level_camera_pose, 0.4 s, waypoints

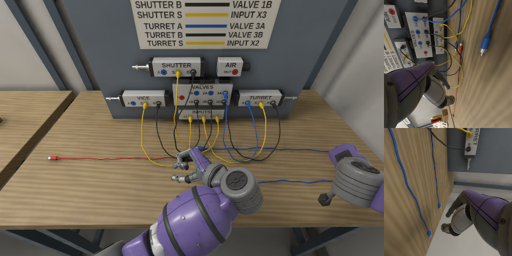R 474 438 277, 82 57 3, -3 -1 100, 9, tips 15 30 124, 15 64 125, 6 43 74, -10 40 66. L -47 446 271, -82 56 6, -7 1 -100, 9, tips 15 -29 124, 15 -65 125, 6 -43 74, -10 -40 66. Base. Head 0 45. Camera 527, 0 70 71, 100 0 0
R619610319582557503497499600009t500500500i500500500m500500500r500500500 L488611318418556506493501400009t500500500i500500500m500500500r500500500 B500500500 E500500

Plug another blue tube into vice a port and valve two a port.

R619614319583556500500499600009 L488614318417556501499501400010i501500500m500499500
